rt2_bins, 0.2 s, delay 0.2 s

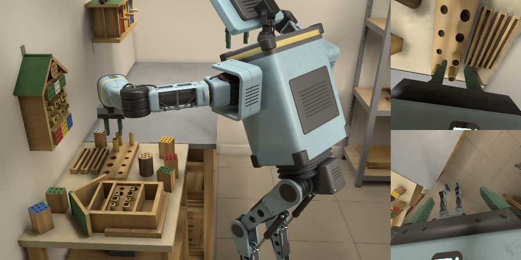R 399 -165 1175, 0 0 -100, 0 -100 0, 110. L 503 473 899, 0 1 -100, 73 68 0, 41. Base. Camera -836 1251 1665, 66 -61 -45, -68 -73 -1

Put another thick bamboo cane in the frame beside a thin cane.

0 128 128 128 128 128 128 0 128 128 125 128 128 128 160 128 128 128
